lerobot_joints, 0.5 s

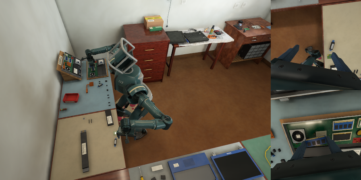R joints 96 115 -92 114 -90 94 7, 236 -541 62, 0 1 -100, -14 -99 -1, 67. L joints 98 105 -78 122 -81 108 -105, 265 459 142, -1 0 -100, 83 -56 -1, 110. Torso joints 247. Base. Camera 434 920 1228, -31 -59 -75, -88 47 0
{"right_j1.pos": 95.6, "right_j2.pos": 115.3, "right_j3.pos": -91.9, "right_j4.pos": 114.4, "right_j5.pos": -90.4, "right_j6.pos": 93.7, "right_j7.pos": 7.4, "right_grip.pos": 61, "left_j1.pos": 97.9, "left_j2.pos": 104.7, "left_j3.pos": -78.4, "left_j4.pos": 122.4, "left_j5.pos": -80.7, "left_j6.pos": 107.7, "left_j7.pos": -105.1, "left_grip.pos": 100, "t1.pos": 247.0, "forward.pos": 0.0, "left.pos": 0.0, "turn_left.pos": 0.0}

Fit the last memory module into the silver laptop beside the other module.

{"right_j1.pos": 93.6, "right_j2.pos": 117.5, "right_j3.pos": -94.0, "right_j4.pos": 97.4, "right_j5.pos": -92.0, "right_j6.pos": 89.2, "right_j7.pos": -4.5, "right_grip.pos": 59, "left_j1.pos": 97.8, "left_j2.pos": 104.8, "left_j3.pos": -78.5, "left_j4.pos": 122.5, "left_j5.pos": -80.8, "left_j6.pos": 107.6, "left_j7.pos": -105.2, "left_grip.pos": 100, "t1.pos": 247.9, "forward.pos": 0.0, "left.pos": 0.0, "turn_left.pos": 0.0}
